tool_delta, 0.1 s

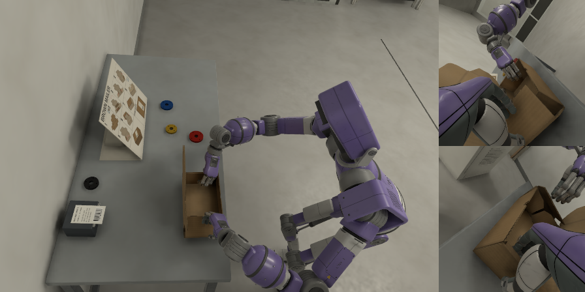R 64 1227 826, -38 92 9, 10 14 -99, 27, tips 16 28 123, 21 69 125, 4 70 125, -12 69 121. L 91 1164 550, -39 91 15, 10 21 -97, 37, tips 15 -21 125, 21 -73 125, 4 -73 126, -12 -74 121. Base. Camera 2054, 8 77 63, 99 -11 0

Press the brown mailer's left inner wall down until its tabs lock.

R504502511511499492493t500500501i500492501m500490501r500496500 L502511503509501497502t500503500i500498500m500498500r500498500 B500500500
